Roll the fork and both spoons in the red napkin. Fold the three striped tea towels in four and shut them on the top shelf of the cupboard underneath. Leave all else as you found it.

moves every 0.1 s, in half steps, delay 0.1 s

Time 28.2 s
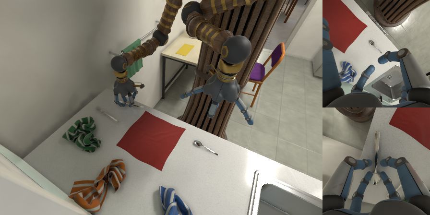C548 R447687431500600500423500436040t500470679i529500679m500530679r470500679e500624521 L558632365500600500549500587020t500520663i646500657m500481663r354500657e540571467

R499484502500472500500e466484515
R499484502500470500500
R499484504500470500500
R497484503500470500500
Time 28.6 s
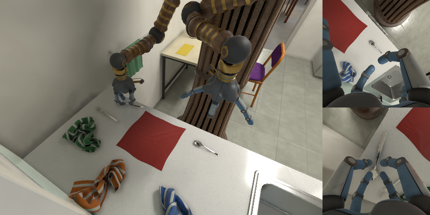C548 R446683432500600500438500421040t500470679i529500679m500530679r470500679e493621524 L558632366500600500549500587020t500520663i646500657m500481663r354500657e540571467

R499486502500474500500
R499488502499476502500
R502490501500480500500i501500500
R500492500500488500500
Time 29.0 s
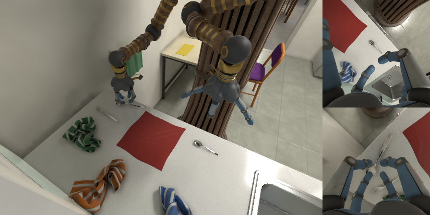C548 R445681432500600500454500411040t500470679i529500679m500530679r470500679e488618527 L558632366500600500549500587020t500520663i646500657m500481663r354500657e540571467

R502494501500494500500
hold
hold
hold
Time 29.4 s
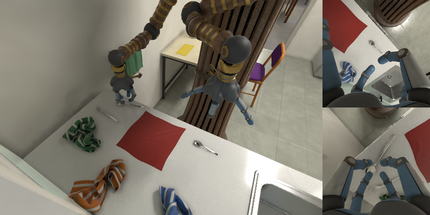C548 R445680432500600500462500408040t500470679i530500679m500530679r470500679e486617528 L558632365500600500549500587020t500520663i646500657m500481663r354500657e540571467

Rt500496502i506500502m500504502r494500502
Rt500479506i526500507m500523506r471500508
Rt500454508i573500503m500545507r427500503
Rt500437501i597500486m500557503r404500486
Rt500448496i589500472m500557496r413500471
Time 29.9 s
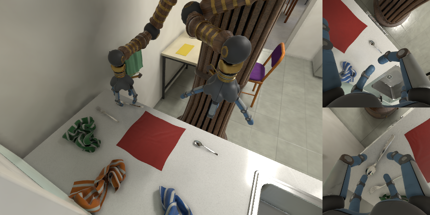C548 R445680432500600500462500408101t500438687i574500687m500559686r425500688e486617528 L558632366500600500549500587020t500520663i646500657m500481663r354500657e540571467

Rt500465493m500541493r447500473
Rt500482495
Rt500493497i507500493m500510496r492500493
Rt500496498r498500498
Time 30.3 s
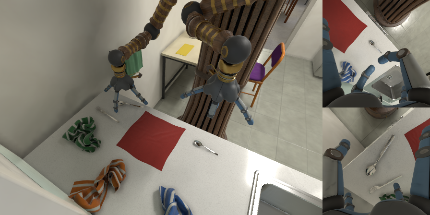C548 R445680432500600500462500408195t500392680i644500659m500607680r355500659e486617528 L558632366500600500549500587020t500520663i646500657m500481663r354500657e540571467

Ri502500498
Rt500506500i503500497m500498500
R502500501500498500500t500514500m500492500
R502500501500496500500m500488500
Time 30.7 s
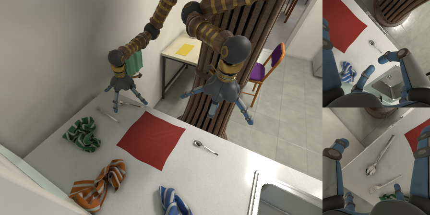C548 R445680432500600500462500408195t500391679i642500661m500609679r357500661e486617528 L558632366500600500549500587020t500520663i646500657m500481663r354500657e540571467

R502502501500496500500t500509500m500489500
R502504501499494502500t500505500m500489500
R504504501499494502500t500504500m500489500
R504504501500494500500t500504500m500489500
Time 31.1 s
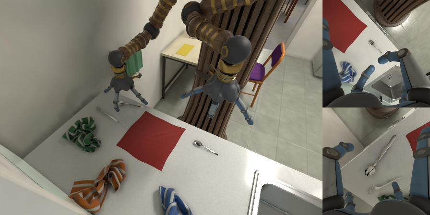C548 R445681432500600500466500406167t500407679i641500662m500594679r357500661e485616528 L558632365500600500549500587020t500520663i646500657m500481663r354500657e540571467

R504504501500494500500t500506500m500489500
R502504501500494500500t500507500m500489500
R502504501500494500500t500508500m500489500
R502504501500494500500t500508500m500489500
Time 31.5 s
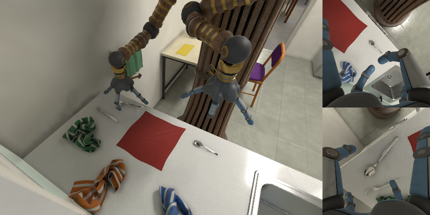C548 R445682432500600500470500405147t500414679i641500662m500580679r357500661e484616529 L558632366500600500549500587020t500520663i646500657m500481663r354500657e540571467

R504504501500494500500t500508500m500488500
R504504500500494500500t500508500m500488500
R503504499500494500500t500508500m500488500
R502504501500494500500t500508500m500488500
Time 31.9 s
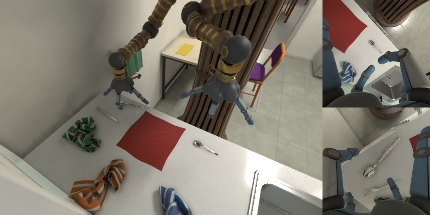C548 R445683432500600500474500403123t500424679i641500662m500567679r357500661e484615529 L558632366500600500549500587020t500520663i646500657m500481663r354500657e540571467

R502504501500494500500t500508500m500488500
R502504501499494502500t500511500m500488500
R504504501499494502500t500512500m500487500
R503504503500494500500t500512500m500487500
